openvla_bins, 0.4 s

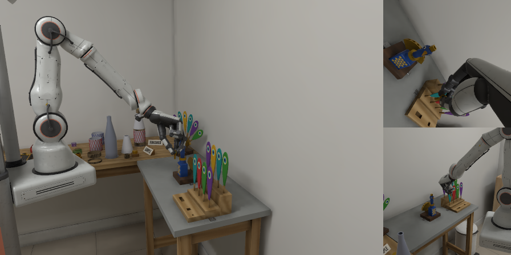R -74 102 1199, 24 94 -24, 92 -15 36, 0, tips 21 54 176, 34 72 179, 9 75 178, -15 61 79, -31 60 72. Base. Camera 578, 0 -97 -23

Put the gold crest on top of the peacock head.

126 85 182 127 126 126 0 128 128 128 128 128 128 128 128 128 128 128 128 128 128 128 128 128 128
